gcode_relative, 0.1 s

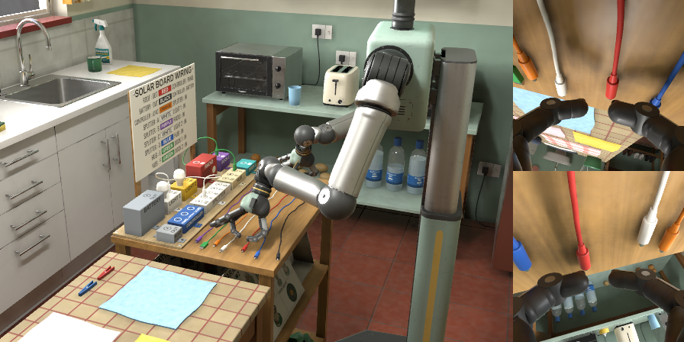R 398 -334 31, 14 -51 -85, 97 -9 21, 16, tips 0 -18 129, 23 102 130, 0 16 131, -23 103 129. L 461 238 32, 23 47 -85, -97 11 -20, 16, tips 0 18 129, 23 -102 129, 0 -17 131, -23 -102 130. Base. Camera -29 1867 947, 25 -89 -37, -96 -27 1

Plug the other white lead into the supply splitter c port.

T1 G91 G1 X15.2 Y3.4 Z1.9 A0.0 B0.0 C-0.2 S19.8
T2 G91 G1 X13.4 Y2.4 Z0.6 A0.2 B0.1 C0.2 S19.7
